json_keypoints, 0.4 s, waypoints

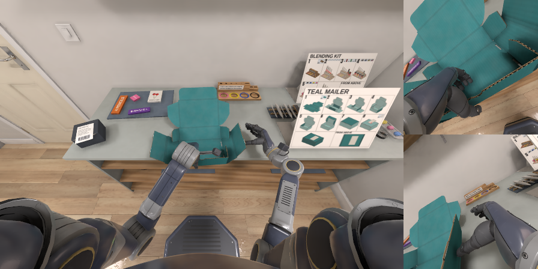R 506 -208 97, 46 83 -32, 89 -44 14, 96, tips 16 -10 124, 21 103 125, 4 103 126, -13 103 122, -27 99 105. L 413 26 19, -8 -6 -99, -100 -5 8, 62, tips 15 -7 124, 21 -84 125, 4 -84 124, -12 -77 122, -27 -79 109. Base. Head 0 52. Camera 105 -1 608, 61 0 -79, 0 -100 0
{"right": {"points": [450.5, -307.5, 135.5, 454.4, -182.7, 89.1, 557.3, -233.7, 105.5], "thumb": [15.6, -10.0, 123.8], "index": [21.2, 103.0, 125.2], "middle": [3.5, 102.8, 125.5], "ring": [-12.9, 103.4, 122.0], "little": [-27.3, 99.4, 104.9]}, "left": {"points": [422.2, 33.8, 138.9, 371.8, 24.2, 22.9, 453.4, 28.4, 16.0], "thumb": [15.3, -7.1, 124.1], "index": [21.0, -84.1, 124.8], "middle": [4.2, -84.2, 123.7], "ring": [-12.2, -77.1, 121.9], "little": [-27.4, -79.5, 109.2]}, "base": [0.0, 0.0, 0.000], "head": [-0.001, 0.908]}

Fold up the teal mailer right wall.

{"right": {"points": [501.4, -290.9, 119.9, 482.9, -166.4, 76.4, 592.1, -204.5, 74.7], "thumb": [16.8, -12.9, 123.2], "index": [21.2, 105.2, 124.4], "middle": [4.5, 105.8, 125.5], "ring": [-12.9, 105.4, 122.0], "little": [-28.2, 103.7, 102.2]}, "left": {"points": [422.5, 34.9, 127.5, 368.7, 25.2, 13.8, 446.4, 29.3, 3.7], "thumb": [15.1, -9.3, 124.3], "index": [20.8, -83.0, 125.1], "middle": [4.1, -80.0, 125.0], "ring": [-12.2, -76.9, 121.8], "little": [-27.3, -79.6, 109.1]}, "base": [0.0, 0.1, 0.000], "head": [-0.002, 0.907]}
